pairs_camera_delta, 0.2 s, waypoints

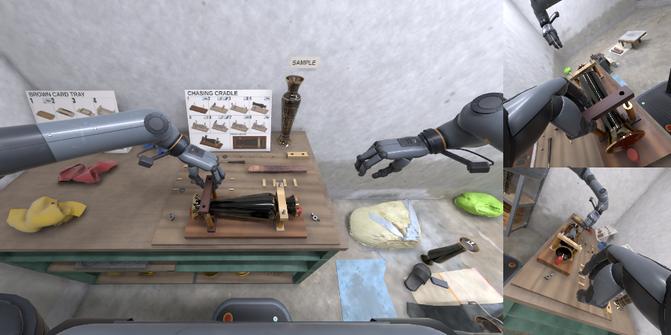R 353 15 503, -23 62 75, -96 -29 -6, 30, tips 17 24 123, 26 70 125, 6 70 125, -13 40 66. L -133 54 527, 3 75 66, -100 2 2, 18, tips 17 -27 123, 25 -62 125, 6 -62 124, -13 -42 57. Base. Head 0 47. Camera 600, 0 -68 -73

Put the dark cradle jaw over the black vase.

R: position x=+0 y=+0 z=+0 grip=+1 thumb thumb_x=+0 thumb_y=+0 thumb_z=+0 index index_x=+0 index_y=+0 index_z=+0 middle middle_x=+0 middle_y=+0 middle_z=+0 ring ring_x=+0 ring_y=+0 ring_z=+0 | L: position x=-1 y=+2 z=+2 rotation rx=+0.0 ry=+0.1 rz=+0.0 grip=-14 thumb thumb_x=+3 thumb_y=-25 thumb_z=-8 index index_x=-1 index_y=+14 index_z=-5 middle middle_x=+0 middle_y=+12 middle_z=-5 ring ring_x=+0 ring_y=+0 ring_z=+0 | base forward=+0 left=+0 turn_left=+0.0
